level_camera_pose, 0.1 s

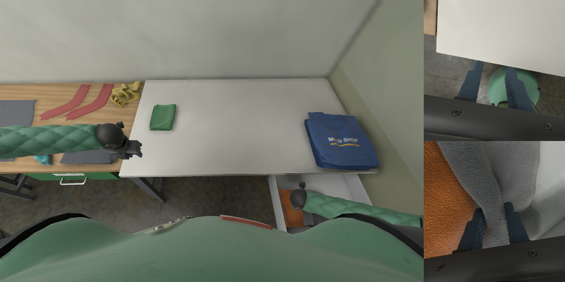R 505 956 179, 54 84 0, 84 -54 0, 28. L -343 683 349, 0 99 17, 100 0 0, 32. Base. Head 0 58. Camera 1675, 0 85 53, 100 0 0
R626739295554584500584446500028 L414671337500599517600500500032 B500500500 E500500

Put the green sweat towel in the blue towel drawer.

R625738295553585500585447500028
